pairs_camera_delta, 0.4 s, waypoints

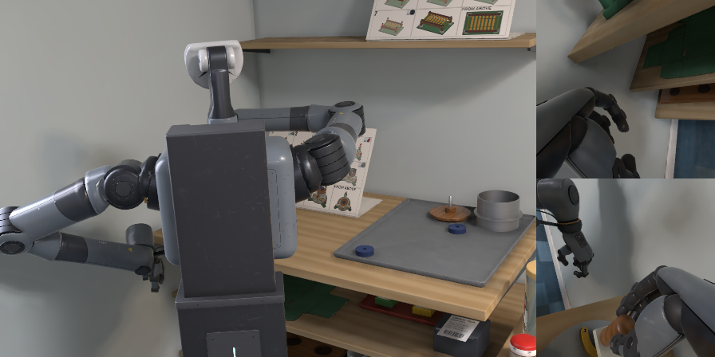R -150 35 1929, 8 96 27, -99 9 -4, 22, tips 16 27 123, 25 64 125, 6 66 124, -13 41 58. L -322 317 1841, 7 96 29, 10 28 -96, 16, tips 18 -24 107, 26 -69 109, 6 -44 75, -13 -40 67. Base. Camera 1530, -7 -96 -29

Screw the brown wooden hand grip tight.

R: position x=+2 y=+4 z=+2 rotation rx=+2.5 ry=+35.2 rz=+10.6 grip=-15 thumb thumb_x=+4 thumb_y=+25 thumb_z=-8 index index_x=-1 index_y=-15 index_z=-5 middle middle_x=+0 middle_y=-12 middle_z=-5 ring ring_x=+0 ring_y=+0 ring_z=+0 | L: position x=+0 y=+0 z=+1 rotation rx=+0.0 ry=+0.0 rz=+0.1 grip=+1 thumb thumb_x=+0 thumb_y=+0 thumb_z=+0 index index_x=+0 index_y=+1 index_z=+0 middle middle_x=+0 middle_y=+0 middle_z=-1 ring ring_x=+0 ring_y=+0 ring_z=+0 | base forward=+0 left=+0 turn_left=+0.0
